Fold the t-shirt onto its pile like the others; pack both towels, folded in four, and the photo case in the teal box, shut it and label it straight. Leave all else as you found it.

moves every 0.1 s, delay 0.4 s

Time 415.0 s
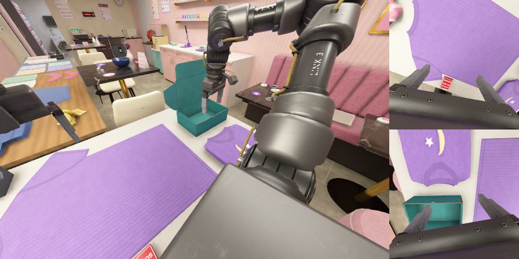C540 R520575378500600500438500421110e572494344 L421555293500600500562500579110e434474222 E448540

hold
E509502
E533507
E566513
E598519
E622524
E632526
E626525
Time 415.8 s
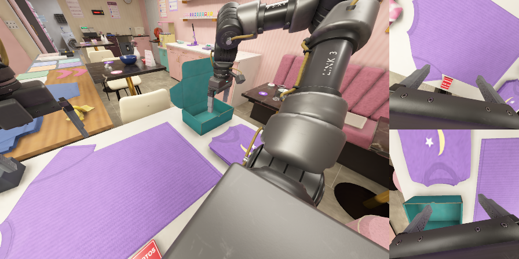C541 R531575376500600500433500426110e580493338 L426555299500600500567500574110e434473227 E452540

E606521
E574515
hold
hold
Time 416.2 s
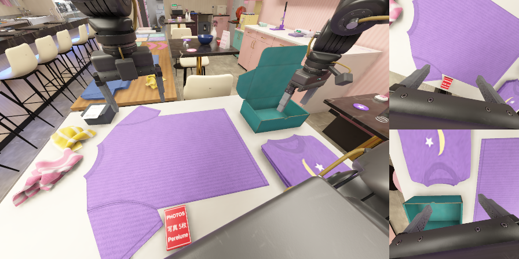C547 R600573343500600500405500468110e624491286 L470552327500600500595500532110e442471260 E481546

hold
hold
hold
hold
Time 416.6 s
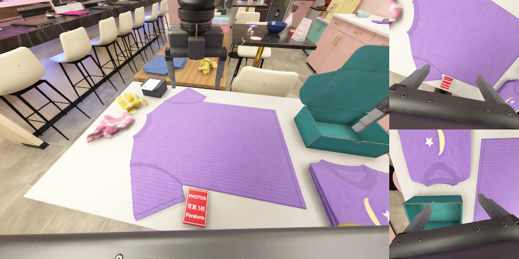C550 R630571307500600500400500499110e635490245 L502551332500600500600500501110e454470277 E499550

hold
E508499
E531497
E563494
E596491
E620488
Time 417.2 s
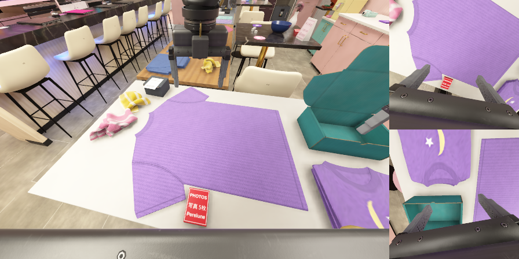C550 R631571306500600500400500501110e635490244 L503551332500600500600500499110e455470278 E500550

E630487
E624487
E602490
E568493
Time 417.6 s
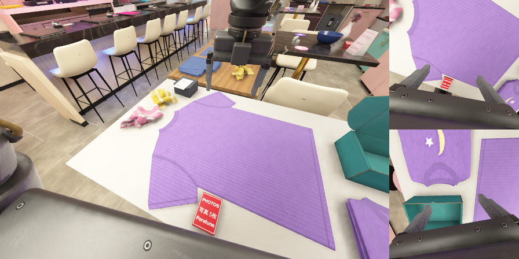C549 R647572266500600500404500528110e634490205 L531552326500600500596500472110e470471288 E516548

hold
hold
hold
hold
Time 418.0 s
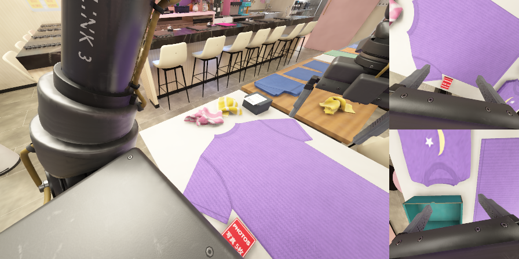C546 R646573189500600500430500572110e605491142 L574553298500600500570500428110e502472295 E545545

hold
hold
hold
B500500494
B500500480
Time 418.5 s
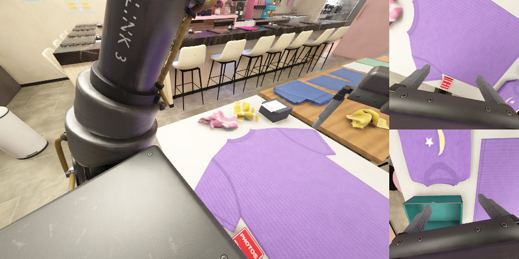C545 R642573177500600500436500577110e597492134 L580553292500600500564500423110e507472294 E550545

R500500499 B500500463
R500500497 B500500448
L501499497 B500500439
R499500498 B500500434
B500500436
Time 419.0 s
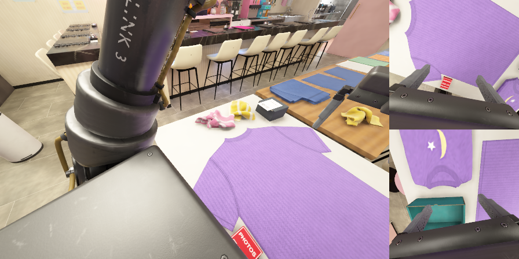C545 R642573177500600500436500577110e599491135 L580553292500600500564500423110e506472294 E550545

B500500443
B500500455
R500499502 B500500470
L499501502 B500500487
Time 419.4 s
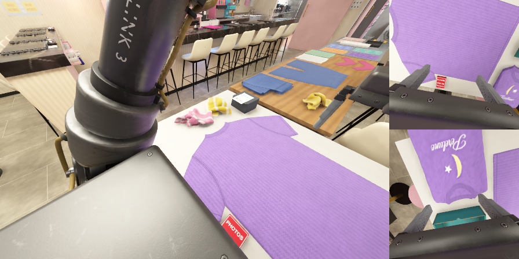C545 R642573176500600500436500577110e599492136 L580553291500600500564500423110e506472295 E550545

R500499503
hold
hold
hold
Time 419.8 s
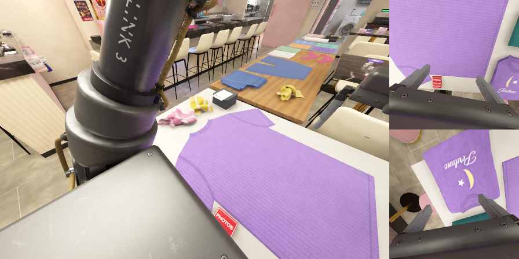C545 R642573177500600500436500577110e597492134 L580553291500600500564500423110e507472294 E550545

hold
hold
hold
Re502499499 Le501498501
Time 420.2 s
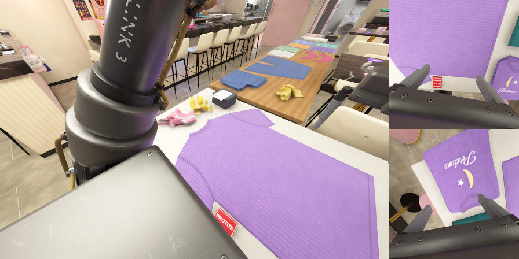C545 R642573177500600500436500577110e597492133 L580553292500600500564500423110e508472294 E550545

hold
R500501500e503497498 L500501500e503494502
Re504496498 Le503493503
Re505494498 Le504491503
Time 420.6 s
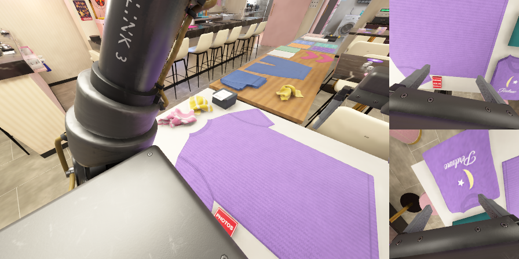C545 R642573177500600500436500577110e597492134 L580553292500600500564500423110e508472294 E550545

Re505495497 Le504491503
Re506494497 Le505490503
Re506493497 Le505489504
Re507492497 Le506488504
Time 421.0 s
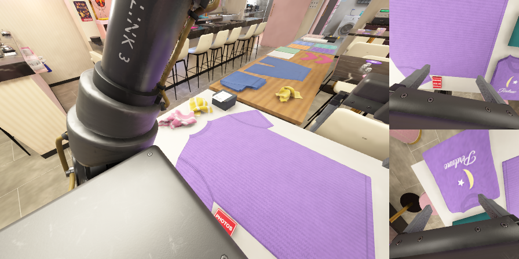C545 R642576177500600500436500577110e598494133 L580556292500600500564500423110e508473295 E550545

Re508492497 Le507487504
Re508492497 Le507486504
Re508491498 Le508486504
Re509491498 Le509486505
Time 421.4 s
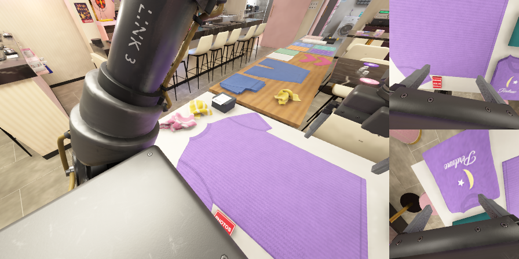C545 R642582177500600500436500577110e601497132 L580562292500600500564500423110e510475296 E550545

Re509491498 Le509485505
Re509490498 Le510485504
Re509490499 Le510486504
Re509490499 Le510486504
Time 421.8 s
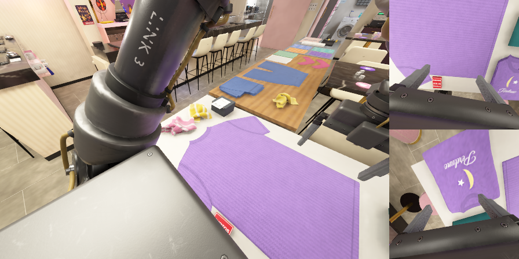C545 R642590177500600500436500577110e604501131 L580570292500600500564500423110e513477298 E550545

Re509491499 Le511487504
Re509491499 Le511487504
Re509490500 Le511487504
Re509490501 Le511487503
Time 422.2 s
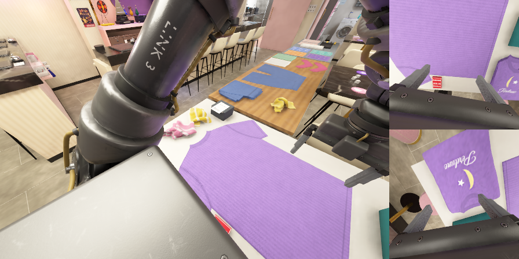C545 R642599177500600500436500577110e607506131 L580579292500600500564500423110e517480299 E550545

Re509490501 Le511488503
Re508491501 Le511489503
Re508491501 Le511489503
Re508490502 Le511489503
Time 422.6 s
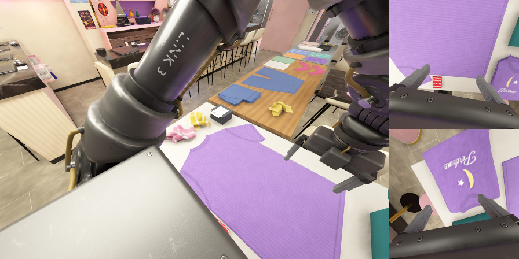C545 R642608177500600500436500577110e611511131 L580588292500600500564500423110e521484301 E550545

Re508490502 Le511489502
Re508491502 Le511490502
Re508491502 Le511491502
Re508490503 Le511491503
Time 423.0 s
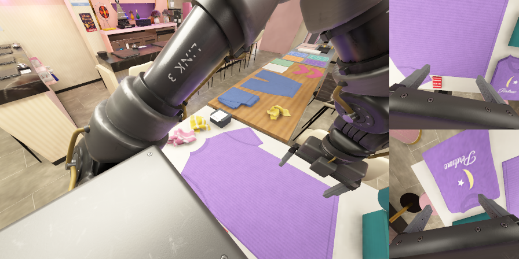C545 R642617177500600500436500577110e615516131 L580597292500600500564500423110e526488302 E550545

Re508490504 Le511491502
Re507490504 Le511491502
Re507490504 Le511492502
Re507490504 Le511492502
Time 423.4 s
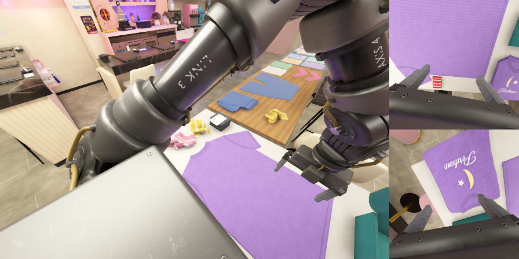C545 R642626177500600500436500577110e618521132 L580606292500600500564500423110e530493303 E550545

Re507490504 Le510493501
Re505491504 Le508494501
R500499500e504493503 L500499500e506495501
Re503494503 Le505496501
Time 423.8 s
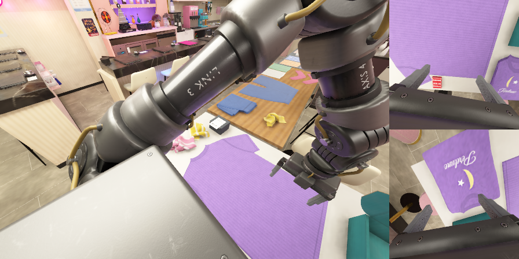C545 R642635177500600500436500577110e621526134 L580615292500600500564500423110e535498304 E550545

Re503495502 Le505496501
R499499500
Re502496502 Le503497501
hold
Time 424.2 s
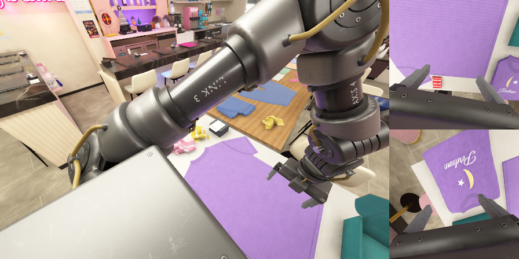C545 R642641177500600500436500577110e624530136 L580621292500600500564500423110e538503304 E550545

hold
hold
hold
hold
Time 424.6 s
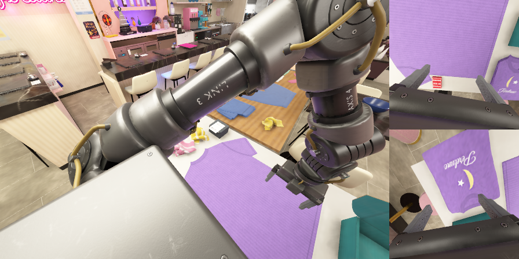C545 R642645177500600500436500577110e625532137 L580625292500600500564500423110e540505305 E550545

R500499500 E491504
E468513
E435526
E404539
E385547
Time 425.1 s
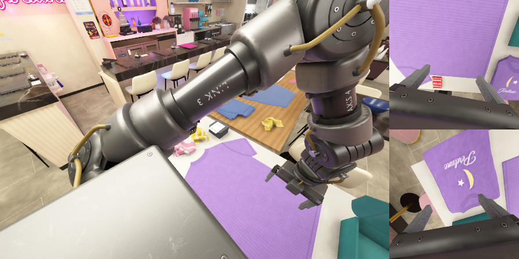C545 R642645177500600500436500577110e625531137 L580625292500600500564500423110e540505305 E550545

E382548
E398541
E428529
hold
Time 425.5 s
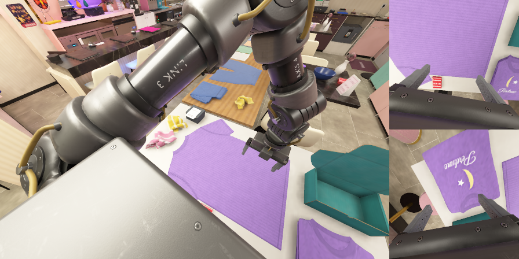C552 R651642221500600500417500556110e646529178 L559623313500600500583500444110e517503314 E534552

hold
hold
hold
hold
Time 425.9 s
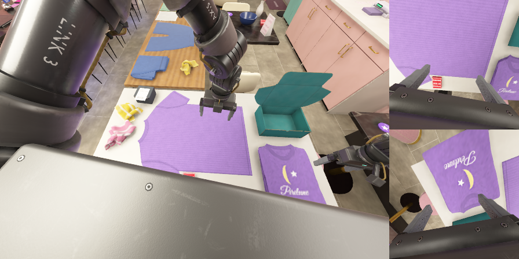C562 R642639285500600500402500518110e655526243 L520619332500600500598500482110e482500317 E510561

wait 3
R501500498
R502500496
R504500493500501500500
R505500489e503500489
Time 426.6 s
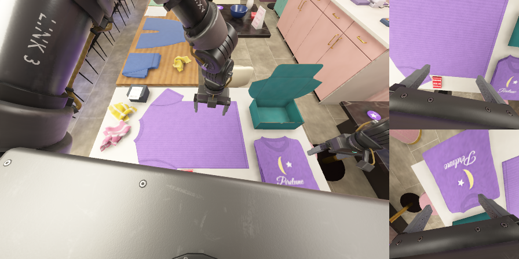C562 R640639290500600500401500514110e654525249 L517619333500600500599500486110e479500316 E508562

R506501486500502500500e504501485
R505503485e505504482
R504505482500502500500e505508479
R503506480500502501500e504509479
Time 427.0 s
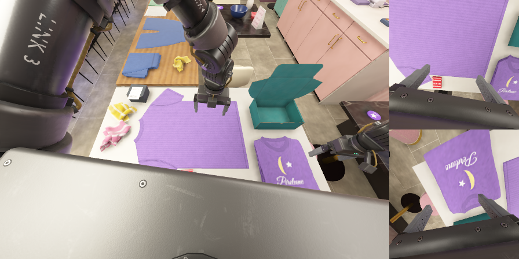C562 R641639288500600500401500515110e655526247 L517619333500600500599500486110e479500316 E508562

R500508479500501502500e505511475
R496511478500501503500e505516474
R492513479500500504500e504521476
R487516480500499505500e503524478
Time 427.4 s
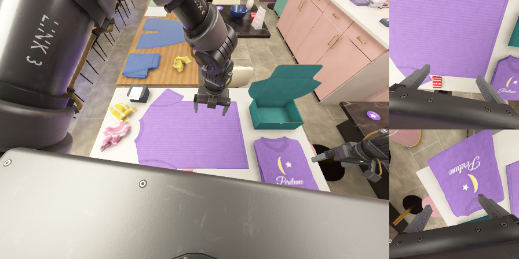C562 R643641281500600500402500518110e657528240 L517620333500600500599500486110e479500317 E508562

R481519482500498505500e503527479
R474521484500497506500e502533480
R468522488500495507500e501536484
R462522493501492508500
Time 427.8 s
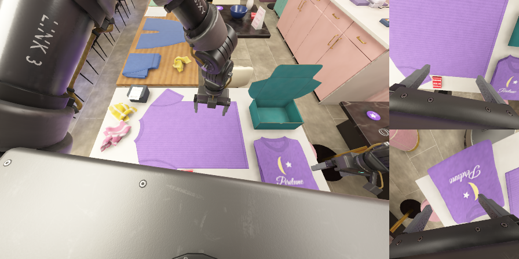C562 R641646273495600500402495518110e658534230 L517620333500600500599500486110e479500317 E508562

R457522496501490509500e498540496 Le500501500
R452521501502489509500e497541502
R447519506503486509500e495542510
R444516508503484509500e494541516
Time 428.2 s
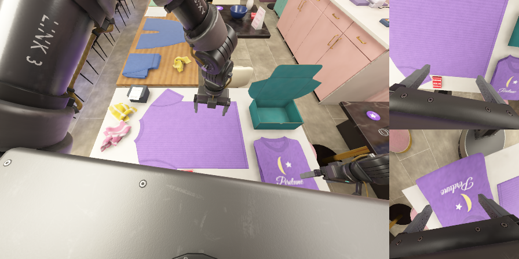C562 R630655267486599500402486513110e659547222 L517620333500600500599500486110e479500317 E508562

R445512511503482508500e492539524
R445509514504480508500e491535530
R446505515505478507500e490530535
R450502514506477505500e488525539
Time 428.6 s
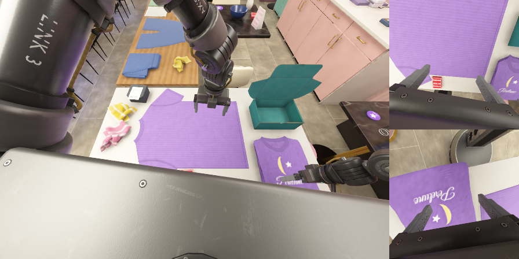C562 R611663268474597500404474495110e658563223 L517620333500600500599500486110e479500317 E508562

R454499514506476503500e487521544
R458497514506475502500e486515547
R465496513507474500500e484508550
R471494513507474498500e484502550
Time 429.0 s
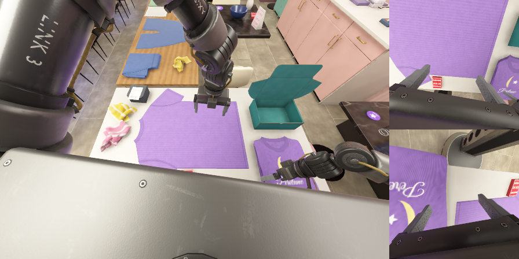C562 R589666274465594497412466467110e655578234 L517620333500600500599500486110e479500317 E508562

R477493512507474497500e483496550
R483492512507475496500e483491548
R490492512507476494500e483487545
R495492512507477493500e483484542
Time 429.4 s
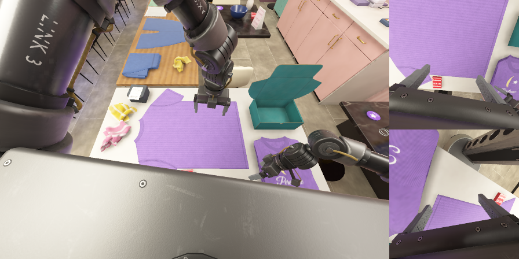C562 R574665279465594493430469436110e649584252 L517620333500600500599500486110e479500317 E508562

R500492512506478493500e484480538
R503492512506480492500e484479535
R506492511506482492500e485479530
R507492511505484492500e486479527
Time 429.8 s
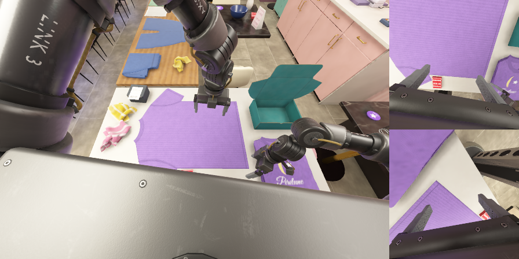C562 R568662284474596492455481413110e643581271 L517620333500600500599500486110e479500317 E508562

R509492511504486493500e486478523
R509492510504488493500e488481519
R509493509503490494500e490483515
R507494507503492495500e491487512
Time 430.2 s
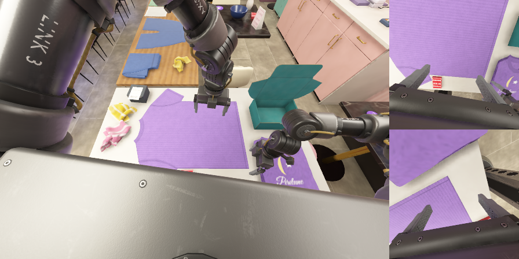C562 R569659289487599495479492402110e636573285 L517620333500600500599500486110e479500317 E508562

R506496506502494496500e493490509
R504497504501496497500e495492507
Re498497503
hold
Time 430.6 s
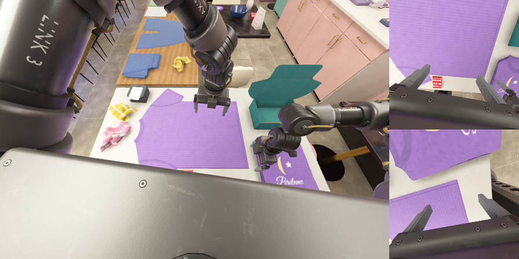C562 R573656293496600498495498400110e632565293 L517620333500600500599500486110e479500317 E508562

hold
R500500500501500500496 L489503492500493500496e488502509
R500501500501500500492 L479506485500485500492e475506518
R499502500 L473508482500481500500e467511523
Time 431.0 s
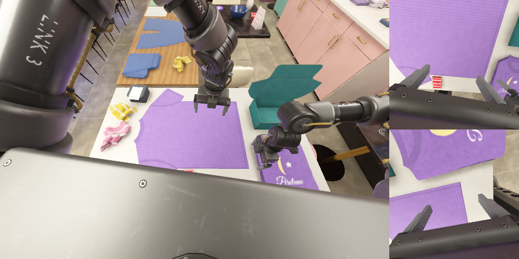C562 R574655294500600500500500400110e630562296 L517620333500600500599500486110e479500317 E508562

R498502500499500500496 L472509482500481500495e467515523
R498503500 L473510482500481500500e469519523
R499503500500500500496 L475511482500481500496e471521521
R500504499 L476512481500481500500e478519516
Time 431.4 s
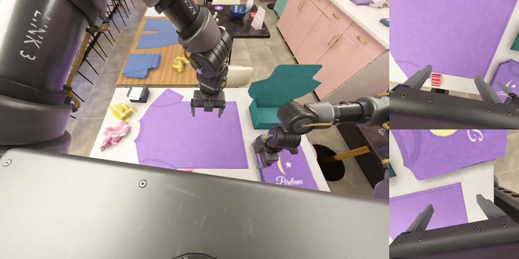C562 R574655294500600501500500400102e630563296 L512621330500600500600500498102e474501320 E508562

R500505499500500500496 L477512481500481501497e482518513
R500505500 L477512481500481501500
R499505500500500500496 L478513481500481500496e486519511
R499505500 L478514482500481500500
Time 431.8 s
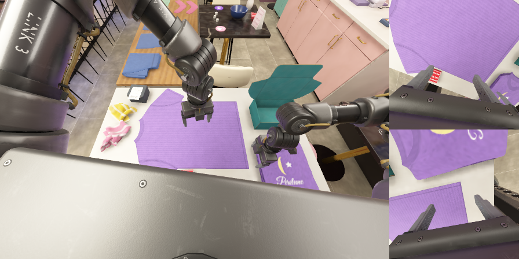C562 R574656294500600500500500400094e630563296 L502625322500600500597500525093e462508329 E508562

R499506500500500500496 L478515482500481500496
R499507500 L479516481500481500500e489524510
R500507500500500500496 L480516481500481500496e489528510
R500507500 L481516481500481500500
